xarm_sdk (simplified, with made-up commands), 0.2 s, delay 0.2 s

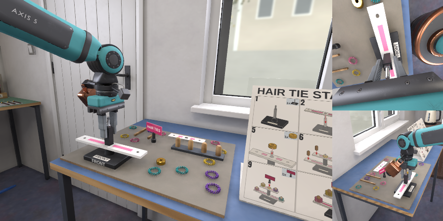R 545 -176 859, 0 0 -100, -100 6 0, 32. Camera 124 -531 1059, 91 35 -23, 36 -93 3
arm.set_servo_cartesian([544.8, -175.8, 859.4, 179.9, 0.1, -93.7])
arm.set_gripper_position(248)

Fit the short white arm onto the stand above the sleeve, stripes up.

arm.set_servo_cartesian([547.6, -177.9, 903.6, 179.9, 0.3, -93.7])
